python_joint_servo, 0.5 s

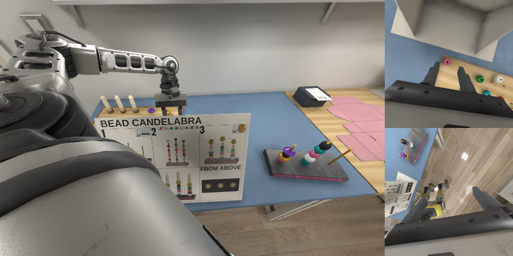R joints -9 137 38 86 -42 110 -154, 346 -312 523, 0 0 -100, 0 -100 0, 110. L joints 87 82 -104 101 -70 84 -115, 321 376 122, -27 -32 -91, -77 64 0, 44. Torso joints 465. Base. Head 44 48. Camera 97 55 517, 48 47 -74, 70 -72 0
right.servo_j([-0.157, 2.390, 0.670, 1.508, -0.728, 1.918, -2.690])
right.gripper.move(0.110)
left.servo_j([1.527, 1.438, -1.809, 1.764, -1.229, 1.467, -2.007])
left.gripper.move(0.044)
torso.move(0.465)
base.move(0.000, 0.000, 0.000)
head.move(0.769, 0.833)

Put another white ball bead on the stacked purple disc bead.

left.servo_j([1.427, 1.698, -1.838, 1.789, -1.347, 1.486, -2.427])
head.move(0.767, 0.832)
